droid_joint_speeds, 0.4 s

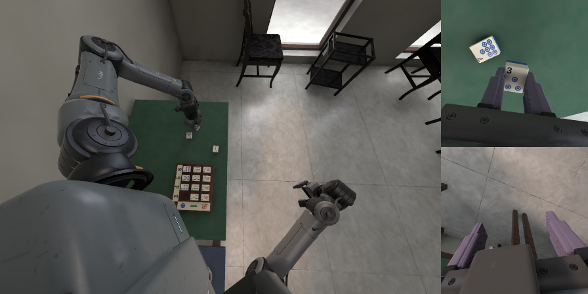R joints 21 -5 -14 84 1 -106 14, 535 -119 159, 0 0 -100, 0 -100 0, 94. L joints 41 83 -85 101 -47 -13 38, 284 509 73, 0 1 -100, 90 43 0, 31. Torso joints 562. Base. Head 59 69. Camera 189 48 869, 19 31 -93, 86 -51 0

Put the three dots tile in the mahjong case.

[0.00, 0.00, 0.00, 0.00, 0.00, 0.00, 0.00, 0.00, -0.23, 0.06, -0.10, 0.64, 0.21, -0.50, 0.62, 0.99, 0.000, 0.000, 0.000, 0.000, 0.00, 0.00]
